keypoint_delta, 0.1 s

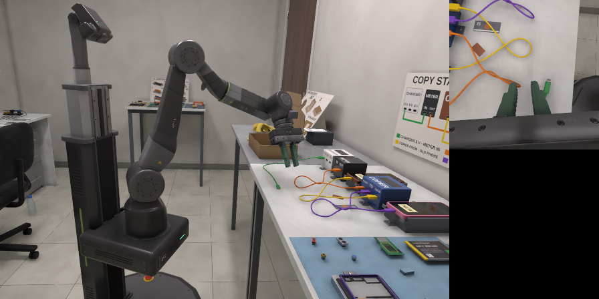R 240 297 904, 17 84 -51, -96 2 -30, 21. Base. Camera 382, 1 27 96, 100 -4 0

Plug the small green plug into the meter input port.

R487502517473502488470501505 B500500500
